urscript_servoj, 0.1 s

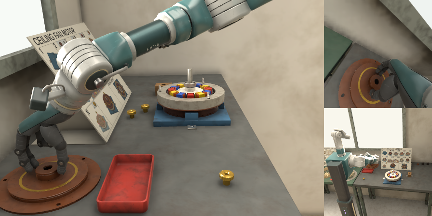R joints 64 11 -82 50 -148 57 -112, 720 -35 37, 0 0 -100, 97 -23 0, 52, tips 15 14 124, 24 81 126, 6 80 126, -10 40 66, -21 39 60. Torso joints 767. Base. Camera 457 462 332, 6 -94 -34, -100 -5 -4
servoj([1.1099, 0.1865, -1.4260, 0.8741, -2.5759, 1.0004, -1.9479])
rq_move(118)
set_thumb([0.015, 0.014, 0.124])
set_index([0.024, 0.081, 0.126])
set_middle([0.006, 0.080, 0.126])
set_ring([-0.010, 0.040, 0.066])
set_little([-0.021, 0.039, 0.060])
set_torso([0.767])
set_base([0.000, 0.000, 0.0000])

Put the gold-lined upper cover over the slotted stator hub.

servoj([1.1008, 0.1776, -1.4311, 0.8536, -2.5811, 0.9826, -1.9444])
rq_move(139)
set_thumb([0.015, 0.018, 0.124])
set_index([0.024, 0.076, 0.125])
set_middle([0.006, 0.074, 0.125])
set_little([-0.021, 0.039, 0.059])
set_base([0.000, 0.000, 0.0001])
